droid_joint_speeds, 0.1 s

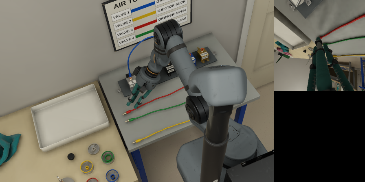R joints -16 13 58 108 59 44 -78, 552 234 62, -4 58 -82, 5 -81 -58, 28. Torso joints 870. Base. Camera -339 367 1403, 57 -11 -81, -35 -93 -13

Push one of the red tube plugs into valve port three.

[-0.03, 0.00, 0.07, -0.05, 0.05, -0.02, -0.02, 0.78, 0.000, 0.000, 0.000, 0.00]
